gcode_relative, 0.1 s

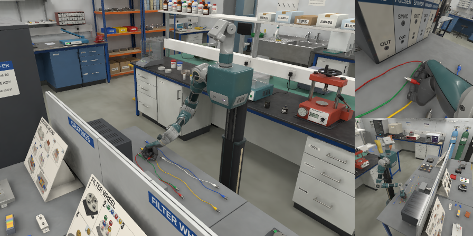R 431 -225 -2, 41 14 -90, 35 -94 2, 10, tips 18 29 107, 17 65 108, 7 43 74, -10 40 66, -21 39 60. Base. Camera 1210 961 946, -59 -69 -42, -77 64 1

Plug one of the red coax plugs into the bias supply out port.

G91 G1 X0.0 Y0.0 Z0.0 A0.0 B0.0 C0.0 S3.4
